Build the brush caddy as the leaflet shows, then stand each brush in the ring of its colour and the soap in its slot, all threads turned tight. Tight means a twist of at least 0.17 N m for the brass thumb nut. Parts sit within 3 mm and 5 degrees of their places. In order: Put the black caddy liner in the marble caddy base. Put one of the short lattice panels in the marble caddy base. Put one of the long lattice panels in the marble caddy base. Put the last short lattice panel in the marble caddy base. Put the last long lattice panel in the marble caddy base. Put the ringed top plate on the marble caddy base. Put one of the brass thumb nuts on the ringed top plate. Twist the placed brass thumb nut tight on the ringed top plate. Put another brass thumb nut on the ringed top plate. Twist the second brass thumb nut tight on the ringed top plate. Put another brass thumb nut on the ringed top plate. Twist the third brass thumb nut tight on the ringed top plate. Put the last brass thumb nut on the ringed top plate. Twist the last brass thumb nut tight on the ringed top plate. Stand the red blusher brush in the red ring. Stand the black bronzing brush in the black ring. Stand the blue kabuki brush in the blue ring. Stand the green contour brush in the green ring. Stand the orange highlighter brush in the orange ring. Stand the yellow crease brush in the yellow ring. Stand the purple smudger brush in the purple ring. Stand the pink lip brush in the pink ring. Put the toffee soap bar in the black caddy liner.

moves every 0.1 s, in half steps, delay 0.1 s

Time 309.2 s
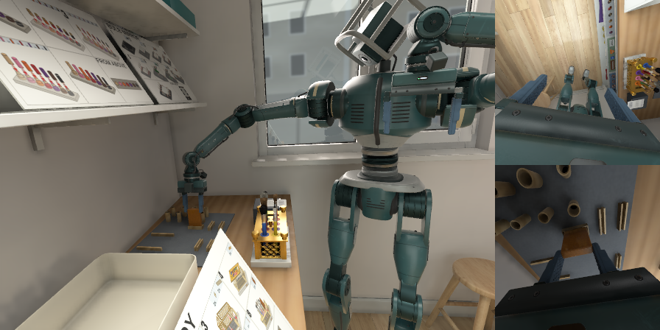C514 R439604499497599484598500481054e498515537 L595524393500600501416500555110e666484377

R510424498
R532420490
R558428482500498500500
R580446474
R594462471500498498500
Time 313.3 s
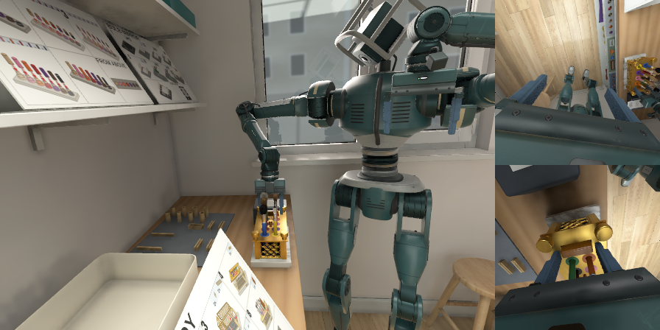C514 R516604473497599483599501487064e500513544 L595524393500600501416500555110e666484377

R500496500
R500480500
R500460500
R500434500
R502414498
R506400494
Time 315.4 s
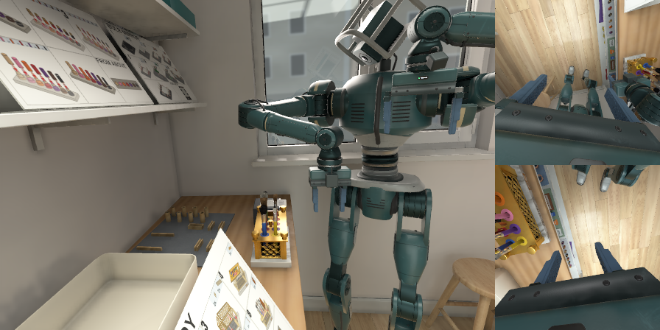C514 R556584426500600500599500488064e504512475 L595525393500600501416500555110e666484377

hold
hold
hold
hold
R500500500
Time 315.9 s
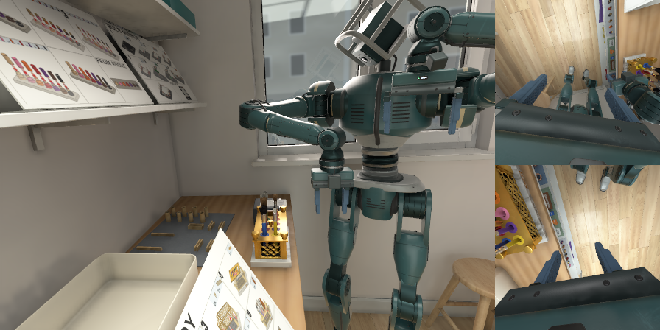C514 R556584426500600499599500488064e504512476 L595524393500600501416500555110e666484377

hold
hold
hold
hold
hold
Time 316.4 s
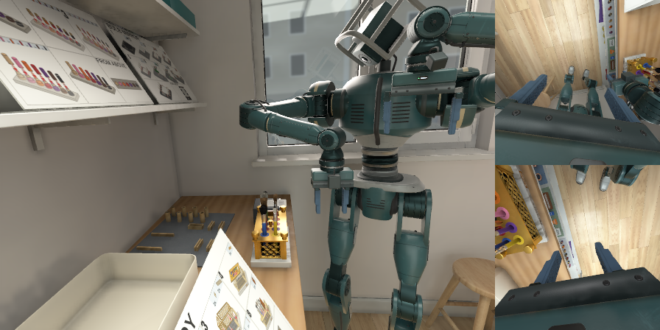C514 R556584426500600499599500488064e504512476 L595524393500600501416500555110e666484377

done
